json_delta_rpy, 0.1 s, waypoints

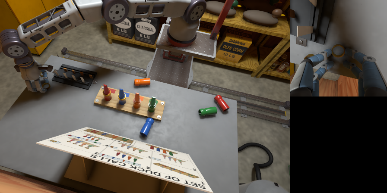R 835 -582 876, 2 -5 -100, 93 36 0, 31, tips 18 -24 147, 18 23 146, -18 19 146, -18 -20 146. Camera 1188 -26 1583, -52 -8 -85, -26 96 6

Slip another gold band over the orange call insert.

{"arm": {"position": {"x": 0.7, "y": 0.3, "z": -2.4}, "rotation": {"roll": 0.0, "pitch": -0.3, "yaw": -0.1}, "grip": 0.13, "thumb": {"thumb_x": 0.0, "thumb_y": 3.6, "thumb_z": -0.5}, "index": {"index_x": 0.0, "index_y": -2.5, "index_z": 0.0}, "middle": {"middle_x": 0.0, "middle_y": -0.7, "middle_z": -0.1}, "ring": {"ring_x": 0.0, "ring_y": -1.3, "ring_z": 0.5}}}
